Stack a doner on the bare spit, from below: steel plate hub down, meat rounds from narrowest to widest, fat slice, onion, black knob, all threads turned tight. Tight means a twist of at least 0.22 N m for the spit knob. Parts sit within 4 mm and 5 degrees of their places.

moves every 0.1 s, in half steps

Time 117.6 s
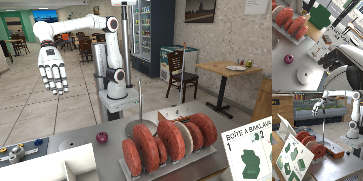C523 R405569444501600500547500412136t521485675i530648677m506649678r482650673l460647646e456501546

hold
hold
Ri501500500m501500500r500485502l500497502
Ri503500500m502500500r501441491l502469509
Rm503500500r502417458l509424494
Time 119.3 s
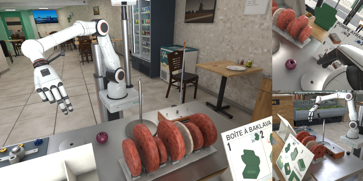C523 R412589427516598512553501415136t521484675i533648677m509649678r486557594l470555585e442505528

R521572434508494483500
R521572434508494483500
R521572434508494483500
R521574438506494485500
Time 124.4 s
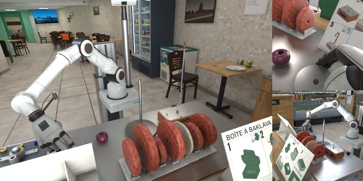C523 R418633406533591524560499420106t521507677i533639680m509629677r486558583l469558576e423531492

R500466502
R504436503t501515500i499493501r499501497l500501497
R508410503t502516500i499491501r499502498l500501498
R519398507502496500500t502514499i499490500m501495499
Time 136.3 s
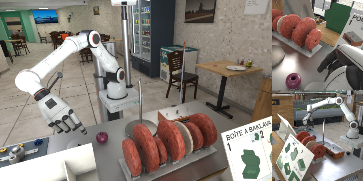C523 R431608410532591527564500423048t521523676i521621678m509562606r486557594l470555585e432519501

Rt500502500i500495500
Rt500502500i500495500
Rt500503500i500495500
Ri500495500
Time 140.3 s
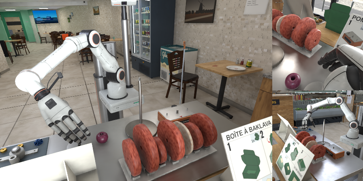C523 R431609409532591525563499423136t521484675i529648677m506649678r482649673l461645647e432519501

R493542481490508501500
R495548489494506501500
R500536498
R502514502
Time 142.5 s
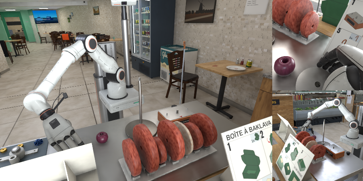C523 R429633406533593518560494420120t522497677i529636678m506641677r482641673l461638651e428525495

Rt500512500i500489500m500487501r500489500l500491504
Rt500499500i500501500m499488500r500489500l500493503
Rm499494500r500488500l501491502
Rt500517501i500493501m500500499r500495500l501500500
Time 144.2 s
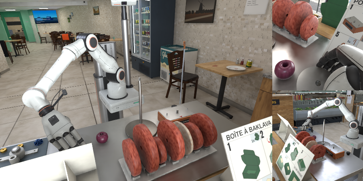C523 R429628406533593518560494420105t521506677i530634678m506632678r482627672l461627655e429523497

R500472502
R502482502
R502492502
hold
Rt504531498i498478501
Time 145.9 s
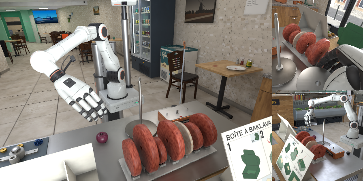C523 R452587416527593525577494437105t522506676i529634677m506631678r482626672l461627655e443510512

R576422533502478498500
R576422533502478498500
R574420533502478498500
R574422533502478498500
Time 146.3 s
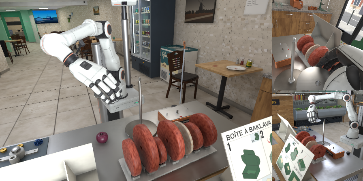C523 R468571423522593529587495450105t522506676i529634677m506631678r482626672l461627655e449508516

R576422533500478498500
R576426533500478498500
R578426533502478498500t500531498i500477501
R580428535502476498500
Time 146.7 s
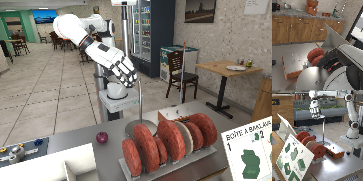C523 R484555430517593532594495465105t521506676i530634677m506631678r482626672l461627655e454506519

R582436536502476498500
R582454536502476498500
R576476533502478498500
R548508521502486498500t503531499
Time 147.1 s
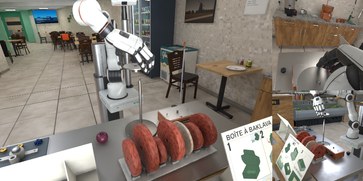C523 R501546438510593535598496483105t520506676i530634678m506631678r482626672l461627655e458507518

R519528511
R504524503
R500504502
R498496502498500498500
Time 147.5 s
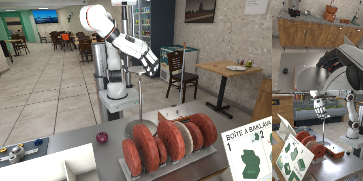C523 R504550439510592537599495485105t520506676i530634678m506631678r482626672l461627655e459506518

Rt504531499i498477501
hold
hold
hold
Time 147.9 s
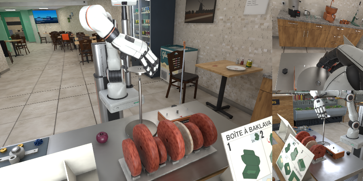C523 R504550439511593536599495485105t521506676i529634678m506631678r482626672l461627655e459506519

hold
R498496502
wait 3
R498508498502500498500
R497522494505500497500
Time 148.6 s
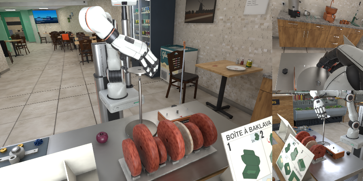C523 R503552439511592537599494485105t521506676i529634678m506631678r482626672l461627655e459506518

R497526494
R498522500
R500516502
R500516502
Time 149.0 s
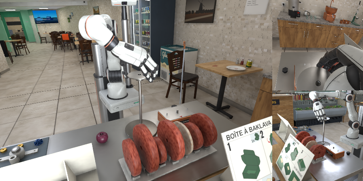C523 R503557438512592538599494485105t521506676i529633678m506631678r482626672l461627655e459507517

R498522502
R498530502
R498550502
R500572502
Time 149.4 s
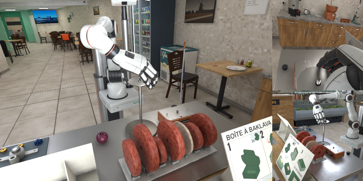C523 R503567438512592538599494485105t521506676i529633678m506631678r482626672l461627655e459507517

R500588502
R498592502
R498592502
R498592502
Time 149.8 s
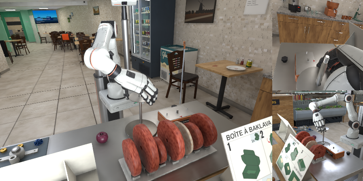C523 R503588438512591539599494485105t521506676i529633678m506631678r482626672l461627655e459508514

R498594502
R498594502
R498594502
R498590502
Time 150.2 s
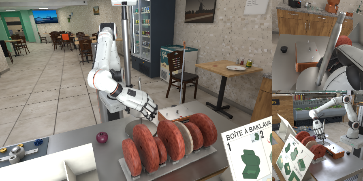C523 R503610438512591539599494485105t521506676i529633678m506631678r482626672l461627655e459511508

R500574502
R500556502
R498536502
R498522502
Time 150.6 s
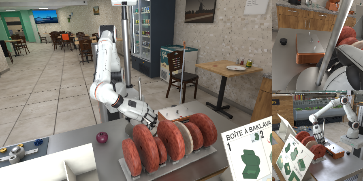C523 R503622438512591539599494485105t521506676i529633678m506631678r482626672l461627655e459514503

R500510502
hold
hold
hold
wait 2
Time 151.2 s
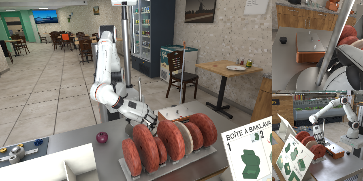C523 R503623438512592538599494484106t521505676i529634678m506631678r482626672l461627655e459514502

R498498502t501516500i499488501m501495499l500501500
Rt499500500i500499500m500499500l500501500
Rt500499500i500501500m500501500r500501500
Rt500499500i500502500m500501500r500502500l500501500
Rt500499500i500502500m500502500r500503500l500503499
Rt500498500i500502500m500502500r500504500l500504499
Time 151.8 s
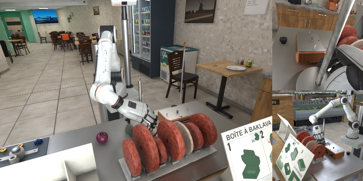C523 R503623438512592538599494484111t521503676i530636677m506633678r482628672l461629654e459514502

Rt500490500i500507500m500509500r500512500l500510496
Rt500486500i500507501m500514500r500513500l500511495
Rt500488500i500504501m500511500r500511500l499510495
Ri500502500m500503500r500507500l499508496
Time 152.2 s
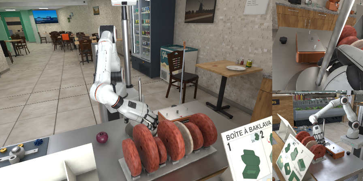C523 R503623438512592538599494484136t521488676i530644678m505647678r482643673l462638651e459514502

hold
hold
hold
hold
R497478492
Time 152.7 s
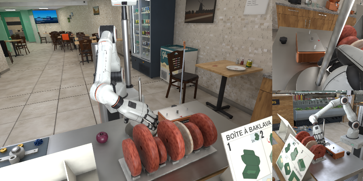C523 R503623438512592538599494484136t521487676i530646678m505646678r482646673l461642648e459514502

R494456483
R491434475
R490420470
R495414465
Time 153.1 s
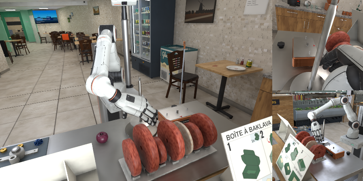C523 R502610433512592538599493484136t521487676i530646678m505646678r482646673l461643648e459513503

R501416464
R509420461
R517424462
R519440468
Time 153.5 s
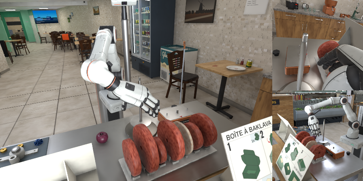C523 R503593424512592538599494485136t521487676i530646678m505646678r482646673l461643648e459515501

R513456478
R507478491500500498500
R502492500
hold
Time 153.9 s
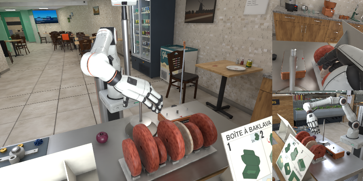C523 R505587421512592538599493485136t521487676i530646678m505646678r482646673l461643648e460516499

hold
hold
Rt500495498i500507497m500503498r500501500
Rt500483493i500516492m500513493r500508496l499505497
Rt500471484i500532478m500529482r501517490l498516490
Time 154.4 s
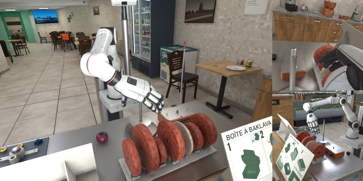C523 R505587421512592538599493485136t521475672i530658672m505655673r482651670l461644648e460516499

Rt500469478i500528477m500530479r501529481l496527480
Rt499479483i500520481m500524480r500527479l497527477
Rt500490489i500509489m500511488r500515486l497521478
Rt500497495i500504495m500505494r500508492
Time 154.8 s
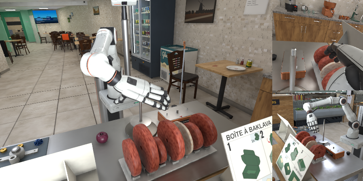C523 R505587421513592538599493485136t521448651i530684648m505684650r482680648l456677620e460516499

Rr500506494l499505493
R500496500500502502500t500502501i500497504m500497504r500498503l502496505
R505482493497508506500t500509506i500491510m500491510r500490510l503490511
R510468483494514511500t500511511i500488512m500488512r500488512l503488513
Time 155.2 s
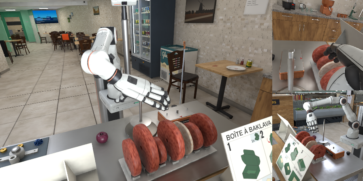C523 R506585419511592537598496481136t521453653i530678655m505679656r482677653l459669629e460516499

R518464470492522515500t500512511i500487512m500487512r500488511l502488512
R524470461491528519500t500511508i500487511m500487511r500488510l500488510
R526480455489530521500t500511507i500487510m500487510r500488509l500487510
R529488452489530521500i500487509m500487509r500488508l500488508
